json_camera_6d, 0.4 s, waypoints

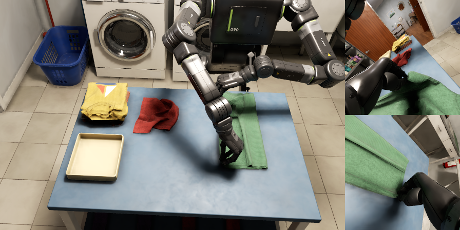R 197 157 1209, -30 74 60, 92 38 -2, 0, tips 13 40 125, 22 49 125, 4 52 127, -12 48 121, -28 48 110. L 201 -94 1386, -30 65 70, 95 17 25, 0, tips 17 -41 124, 22 -55 127, 4 -48 126, -12 -47 121, -27 -49 109. Base. Camera 1034, 2 -69 -73
{"right": {"position": [0.197, 0.157, 1.209], "rotation": [0.245, -0.553, 0.797, 0.923, 0.384, -0.017], "gripper": 0.000, "thumb": [0.013, 0.040, 0.125], "index": [0.022, 0.049, 0.125], "middle": [0.004, 0.052, 0.127], "ring": [-0.012, 0.048, 0.121], "little": [-0.028, 0.048, 0.110]}, "left": {"position": [0.201, -0.094, 1.386], "rotation": [-0.041, -0.743, 0.668, 0.953, 0.171, 0.249], "gripper": 0.000, "thumb": [0.017, -0.041, 0.124], "index": [0.022, -0.055, 0.127], "middle": [0.004, -0.048, 0.126], "ring": [-0.012, -0.047, 0.121], "little": [-0.027, -0.049, 0.109]}, "base": [0.000, 0.000, 0.000]}

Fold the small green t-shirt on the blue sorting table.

{"right": {"position": [0.209, 0.159, 1.211], "rotation": [0.212, -0.531, 0.820, 0.886, 0.459, 0.068], "gripper": 0.000, "thumb": [0.022, 0.085, 0.095], "index": [0.017, 0.023, 0.110], "middle": [0.005, 0.035, 0.118], "ring": [-0.012, 0.047, 0.121], "little": [-0.028, 0.048, 0.110]}, "left": {"position": [0.235, -0.090, 1.390], "rotation": [-0.041, -0.760, 0.649, 0.864, 0.299, 0.404], "gripper": 0.000, "thumb": [0.022, -0.086, 0.095], "index": [0.018, -0.025, 0.111], "middle": [0.005, -0.034, 0.116], "ring": [-0.012, -0.047, 0.121], "little": [-0.027, -0.049, 0.109]}, "base": [-0.001, 0.000, 0.000]}
